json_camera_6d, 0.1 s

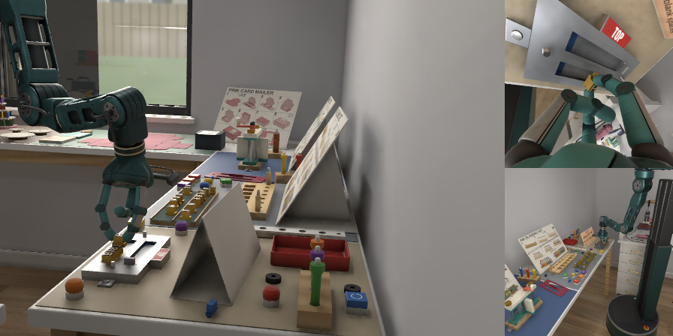R -252 125 958, -7 97 -22, -9 -23 -97, 25, tips 0 30 107, 14 8 155, -15 8 155. Base. Camera 372, 4 -98 -20
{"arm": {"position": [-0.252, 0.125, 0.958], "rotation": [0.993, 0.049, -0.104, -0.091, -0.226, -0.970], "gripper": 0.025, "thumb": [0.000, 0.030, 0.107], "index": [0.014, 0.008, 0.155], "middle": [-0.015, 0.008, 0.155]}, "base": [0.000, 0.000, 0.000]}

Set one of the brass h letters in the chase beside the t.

{"arm": {"position": [-0.252, 0.126, 0.959], "rotation": [0.993, 0.048, -0.104, -0.090, -0.227, -0.970], "gripper": 0.011, "thumb": [0.000, 0.030, 0.106], "index": [0.000, 0.000, 0.148], "middle": [0.000, 0.000, 0.147]}, "base": [0.000, 0.000, 0.000]}
